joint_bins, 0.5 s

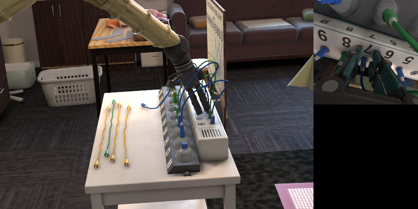R joints 121 13 15 74 -43 -34 44, 985 -281 902, 33 -10 -94, 30 95 0, 25. Torso joints 622. Base. Camera 303 -1841 1515, 30 90 -33, 94 -33 -6

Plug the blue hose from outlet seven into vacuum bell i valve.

156 131 130 149 131 116 131 56 128 128 128 128
